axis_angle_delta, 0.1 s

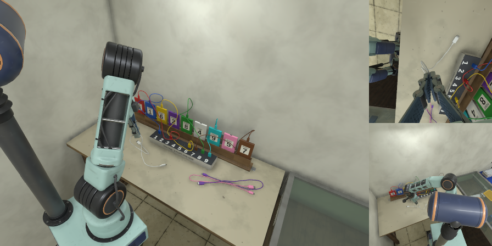R 337 279 181, 11 -19 -98, 76 65 -4, 2. Base. Camera -70 -405 865, 57 53 -62, 70 -71 3

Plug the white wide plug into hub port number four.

position: -1.4 2.9 -4.5; rotation: 0.71 -0.65 0.27 1.8; gripper: 0.0
base: 0.0 0.0 0.0
